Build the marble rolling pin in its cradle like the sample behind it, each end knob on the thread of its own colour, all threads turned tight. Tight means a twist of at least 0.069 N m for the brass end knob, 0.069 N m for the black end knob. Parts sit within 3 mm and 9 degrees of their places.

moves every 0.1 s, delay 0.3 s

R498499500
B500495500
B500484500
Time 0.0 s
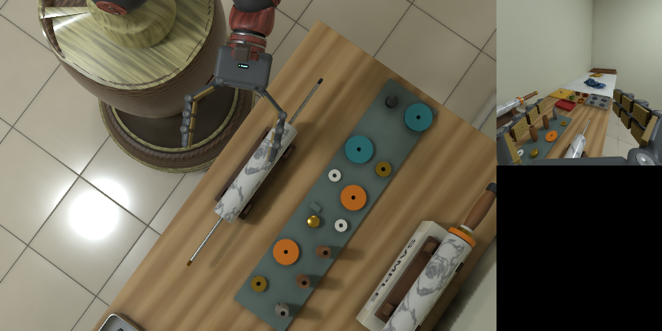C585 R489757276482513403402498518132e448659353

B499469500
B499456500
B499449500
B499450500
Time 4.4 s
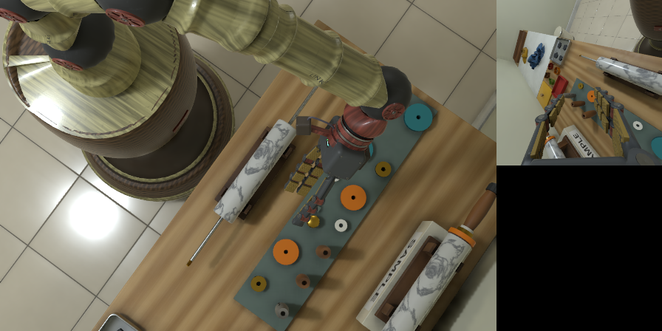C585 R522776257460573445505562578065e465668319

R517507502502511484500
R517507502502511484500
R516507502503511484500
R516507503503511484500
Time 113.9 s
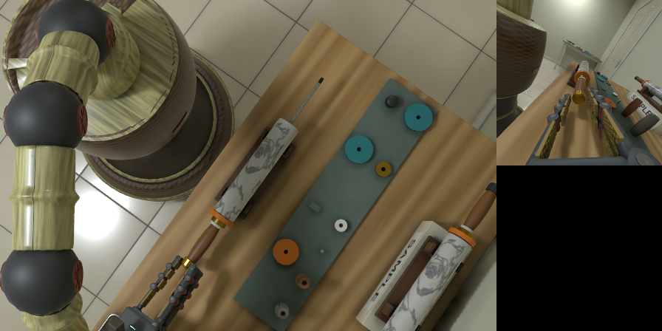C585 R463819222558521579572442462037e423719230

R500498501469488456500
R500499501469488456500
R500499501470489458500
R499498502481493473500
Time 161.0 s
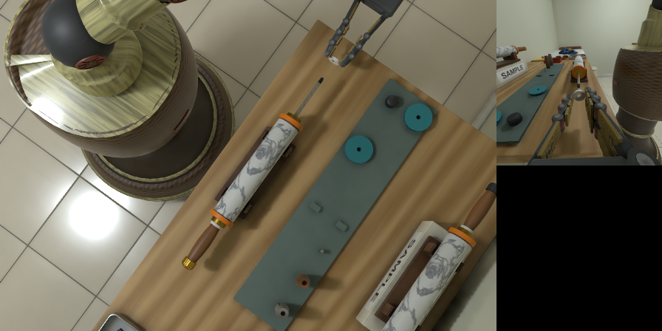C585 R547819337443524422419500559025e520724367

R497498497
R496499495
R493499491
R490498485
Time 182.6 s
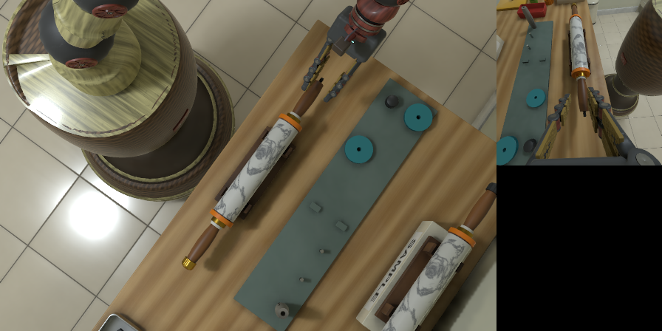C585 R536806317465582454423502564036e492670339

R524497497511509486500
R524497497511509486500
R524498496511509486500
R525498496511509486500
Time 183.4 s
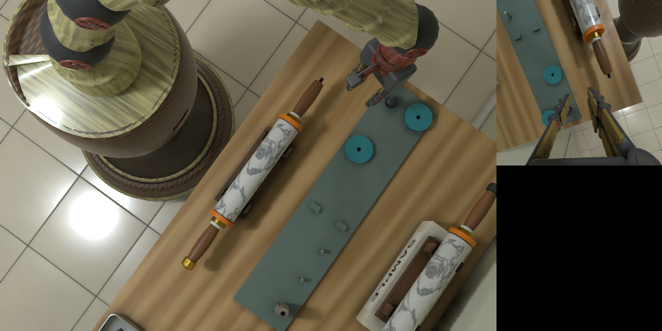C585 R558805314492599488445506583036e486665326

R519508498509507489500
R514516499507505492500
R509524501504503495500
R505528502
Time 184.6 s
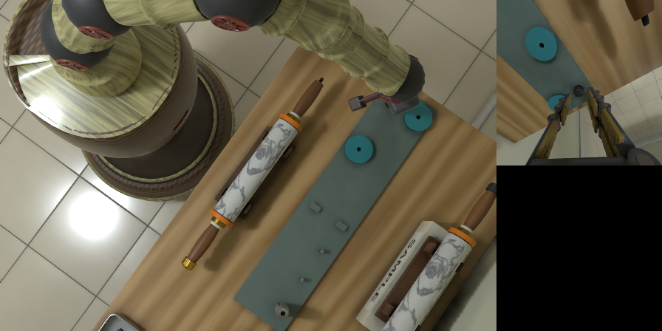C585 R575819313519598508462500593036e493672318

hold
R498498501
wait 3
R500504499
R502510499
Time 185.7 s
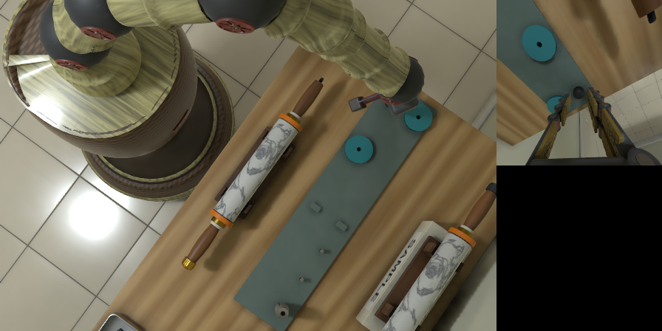C585 R576823313519598508462500593036e495674318

R499501500
R499500500
hold
R499500500500500500482
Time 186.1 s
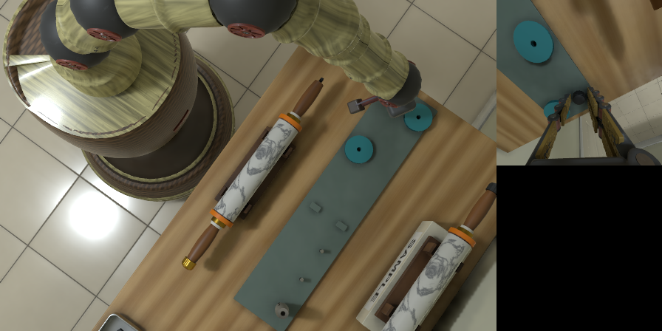C585 R576828313519598508462500593036e498677318

hold
hold
hold
hold
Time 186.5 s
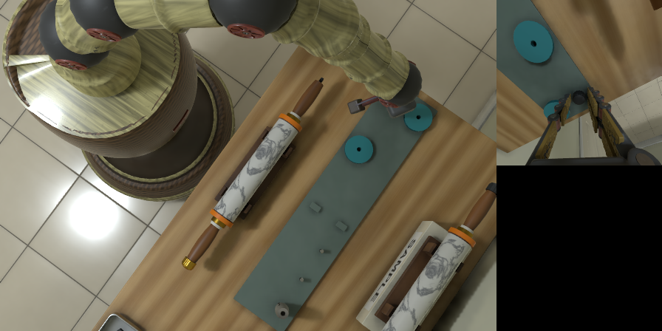C585 R576828313519598508462499592036e498678318

hold
hold
hold
hold
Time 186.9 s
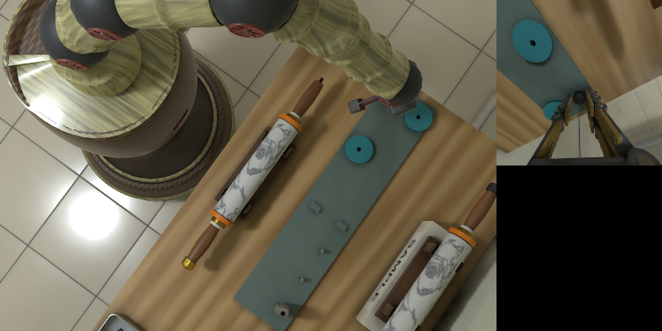C585 R576828313519598508462499593026e498678318

hold
R498494499
R498487499
R498476500499500500500
R497470503498499502500
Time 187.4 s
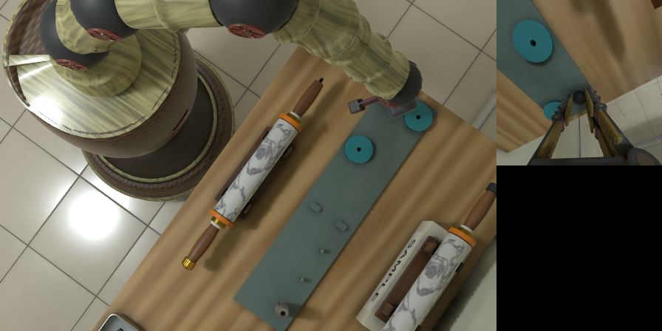C585 R576828313519598508462499593025e498678318

R494475506495498506500
R492485509492496511500
R492493511490495513500
R491496511488495514500
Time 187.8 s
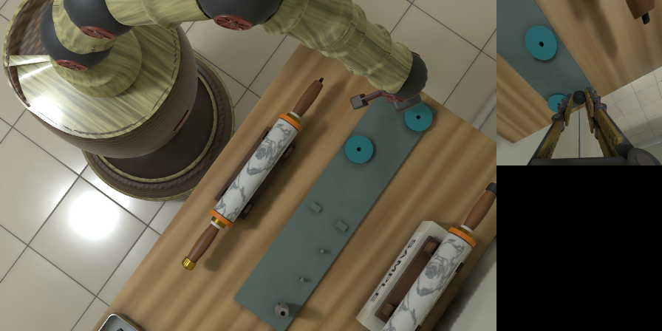C585 R575818313517598506461501592025e494673319

R489497511488496515500
R489496512488496515500
R489497512488495515500
R489498512488495514500
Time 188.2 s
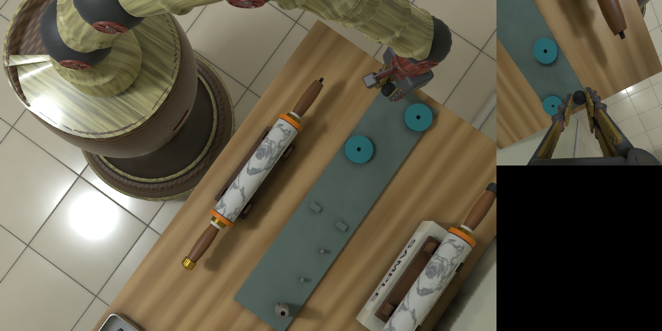C585 R572816318498600492454506589025e496673326

R488499513488495514500
R488499513488495515500
R488499512488495515500
R489499512488495515500
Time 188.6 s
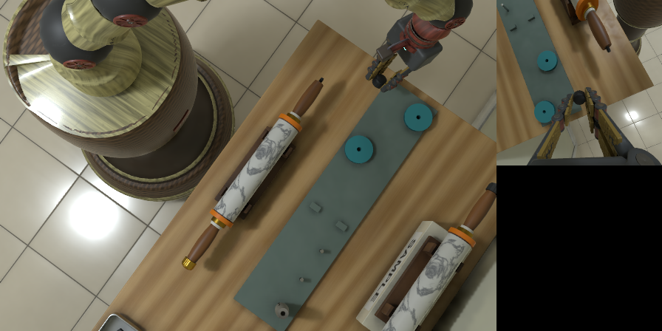C585 R568815323478594474447510584025e503679334

R488499512489495515500
R488499512489495514500
R487500511488495514500
R486500511488495515500
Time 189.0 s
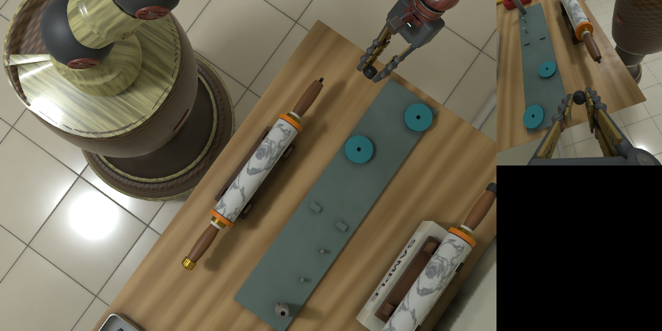C585 R564815329461581457438511578025e510689344

R486501511488495515500
R487501512488495515500
R487501511488495515500
R486501511488495515500
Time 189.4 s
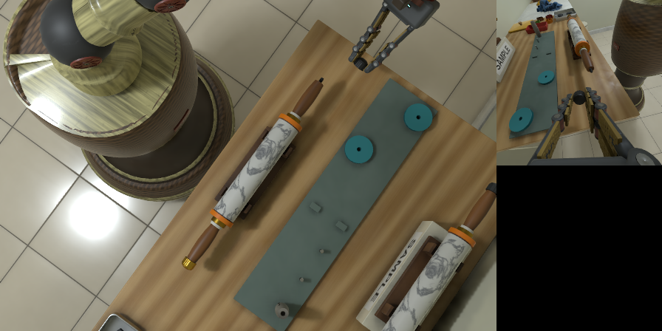C585 R559815334449563441430510571025e516700353

R485501510489495514500
R485501509489495514500
R485501504490496512500
R485502498492497509500
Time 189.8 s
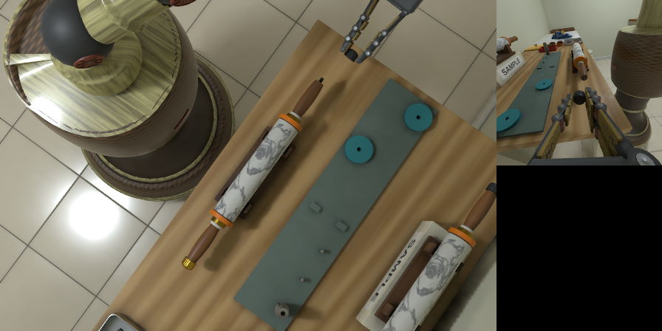C585 R554816339443540428423505564025e521714363

R486502493496499505500
R489502490
R494500493
R497499497
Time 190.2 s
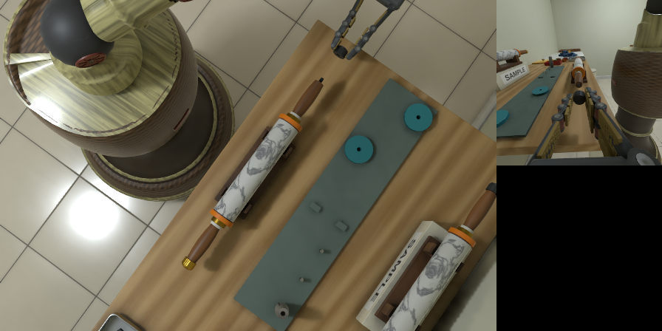C585 R549817340442521421420501559025e522724369

hold
hold
R497499497
R494499492
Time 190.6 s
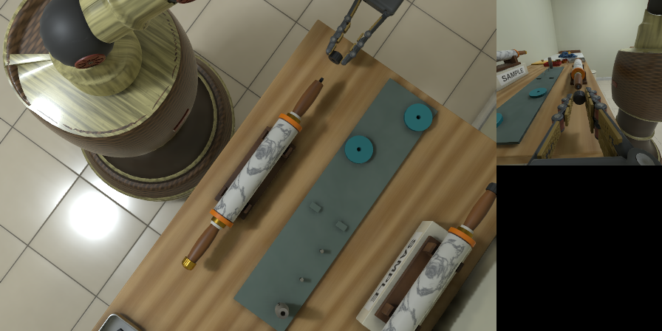C585 R547818338442521421420500560025e522724368

R491499486
R489499483
R490499485
R493499490
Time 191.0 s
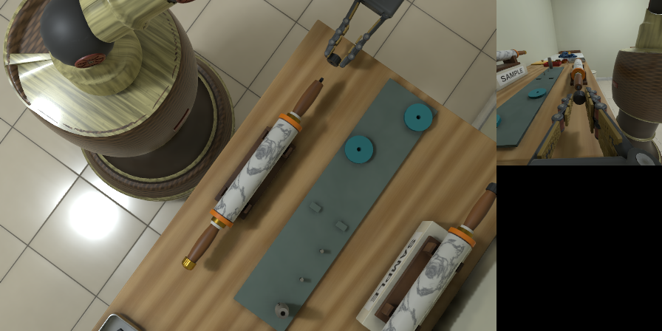C585 R546818336442520421420500560025e522724367

R495500493
R495500495
R494501494
R494501494
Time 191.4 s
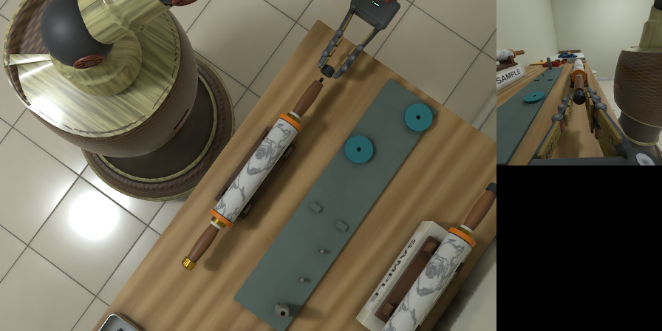C585 R543819330442521421420500560025e522721364

R494500493
R494498493
hold
hold
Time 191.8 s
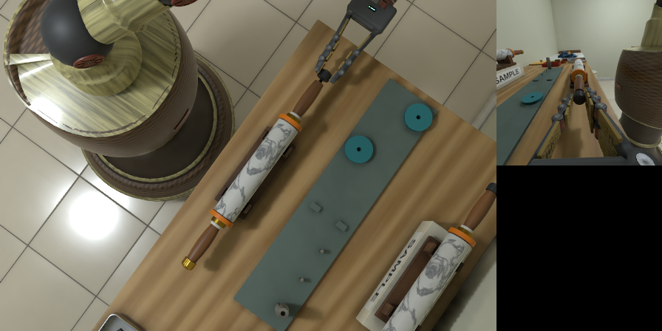C585 R541819328442520421420500560025e522720363

hold
R498499499496500494500
R498499499491500488500
R497499499489500484500
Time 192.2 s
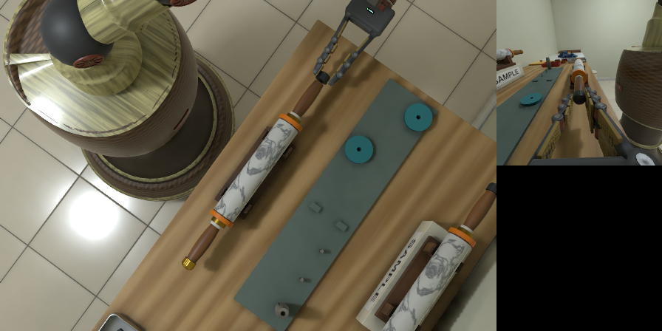C585 R540819327442521421420500560025e522719363

R497499499489500484500
R497499499489501484500
R498499500490501485500
R499499501494500491500
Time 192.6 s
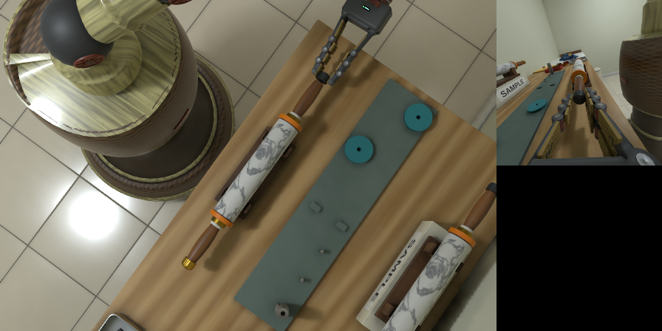C585 R540819327446520419421521558025e521719364

R500499503
R501499503
R501499503500500499500
hold
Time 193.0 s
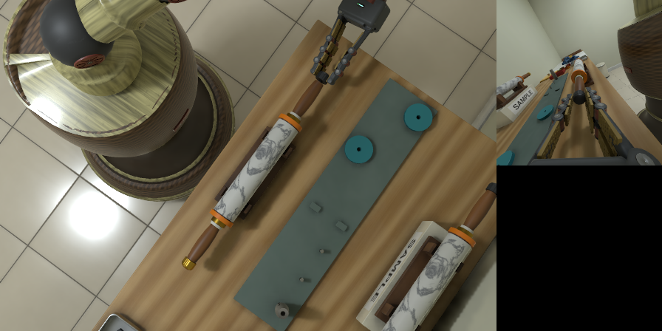C585 R540819327448519416426540554025e520719365

hold
R500498501502505499500
R500498499501510496505
R499499499490512481500
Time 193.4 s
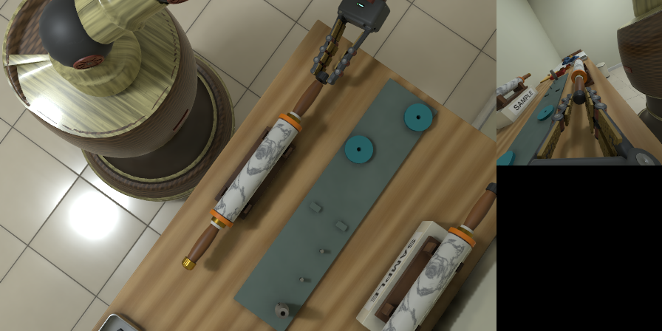C585 R540819327449518416426541554025e520719366

R498499499477512465500
R498499499470512457500
R498499499469513455500
R498499499469513454500
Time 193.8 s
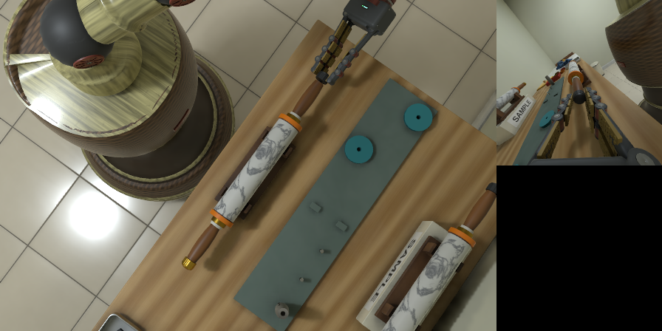C585 R540819327442520421442558557026e521720363

R498499499469512454500
R498499499469511455500
R498500499471510458510
R498500499482507472500
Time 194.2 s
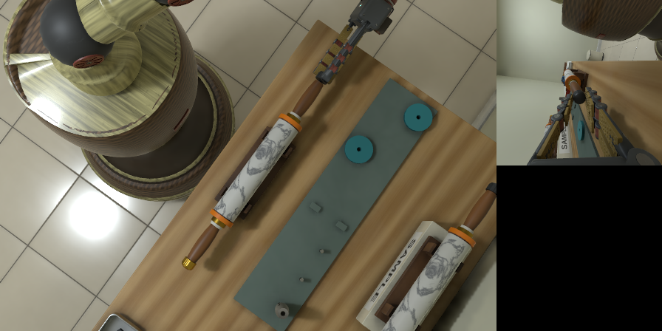C585 R540819327441519421502597523027e521721362

hold
Re508501502
hold
R498499499500500499500
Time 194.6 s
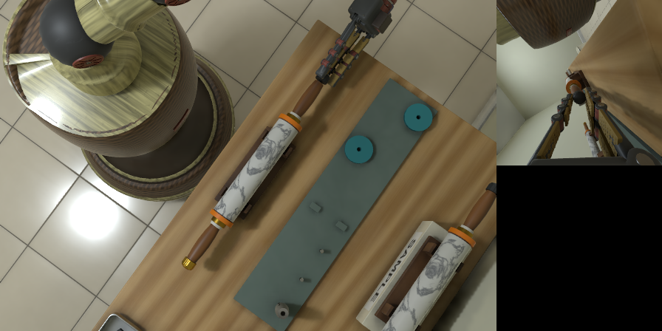C585 R540819327441520422547587487026e520721362

R498497500502499502500
R498497500513495518500
R499498500525491534500
R499499500531489543500
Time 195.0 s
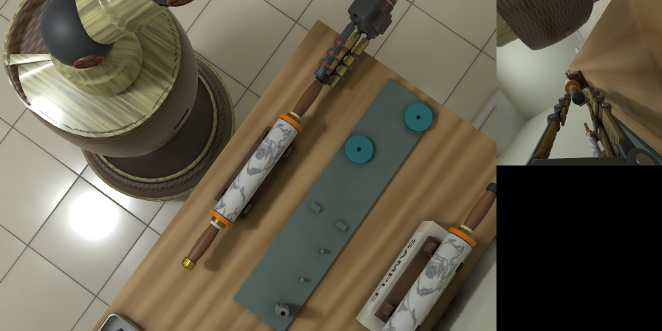C585 R540820327441521422548587487037e521721362

R499498499532488544500
R498498499532488544500
R498498500532488544500
R499499500531488544500
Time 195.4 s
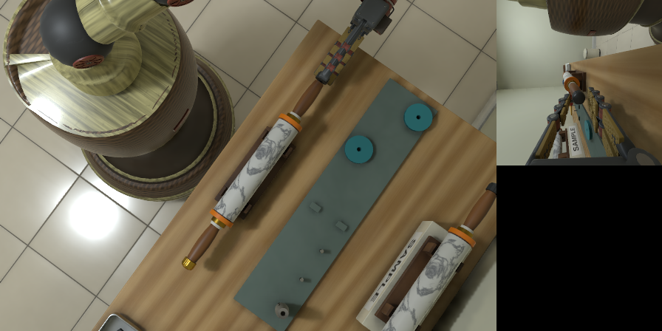C585 R540819327441521422500597525037e521720362

R499499500531488544500
R498498499532489545500
R498498500532489545500
R499498500532488544500
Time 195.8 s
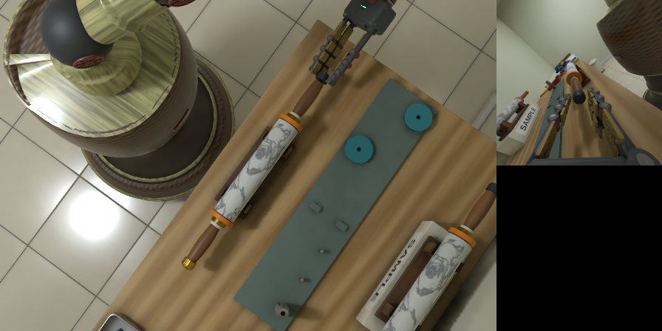C585 R540820327442521421441556558037e521720362

R499498500532488544500
R499498499532488544500
R498499499532488544500
R498498500532488544500
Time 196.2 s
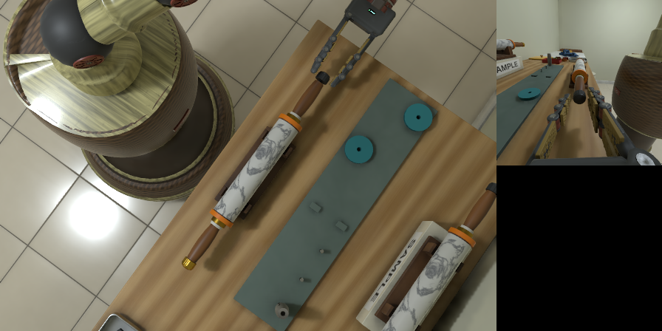C585 R540819327442521422419479555037e522720363

R499498500532489544500
R499499500532489544500
R499499499532488544486
R498498500532488544500
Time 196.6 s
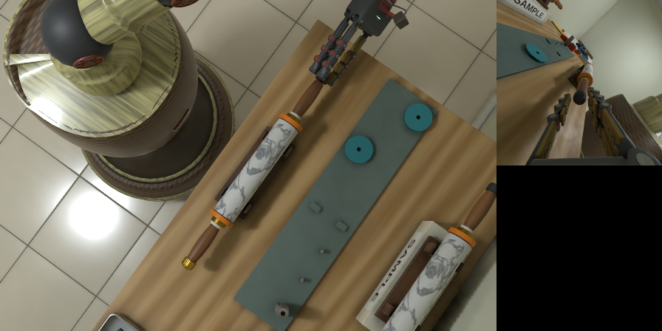C585 R540819327442521421449416516037e522719363

R498498500530489541500
R498498500519493526500
R499498499505498507500
R499499500488504483500
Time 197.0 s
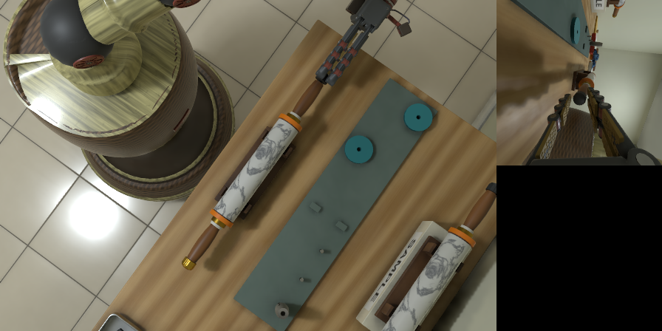C585 R540819327441521422510406467034e522719363

R499499500475509465500
R499499500469511456500
R499499500468512454500
R499499500468512454500
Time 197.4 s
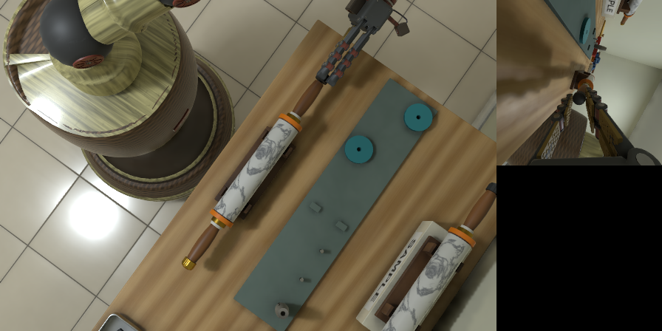C585 R540819327442520421509406469027e522719363

R499499500468512454500
R499499500468512455500
R499500499468512455500
R499499499468512454500
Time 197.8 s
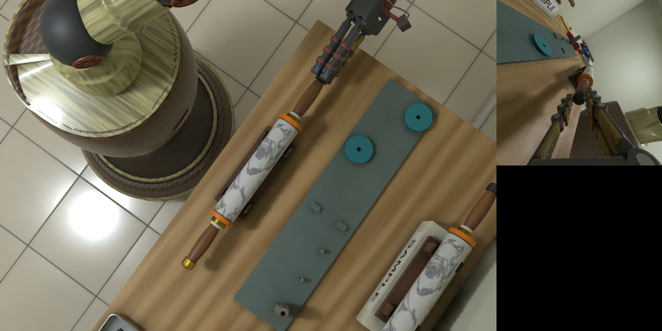C585 R540819327442520421448416517027e522719363

R499499499468512454500
R499499499468512454500
R499499499467512454500
R499499500467512454500
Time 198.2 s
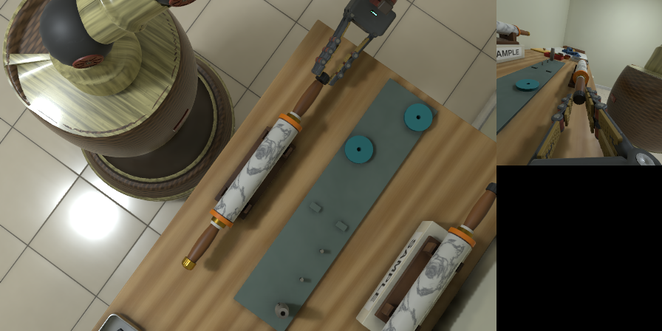C585 R540819327441520422419480555026e522720362

R499499500468512455500
R499499500468512455500
R499499500469512455500
R499499500469512455500
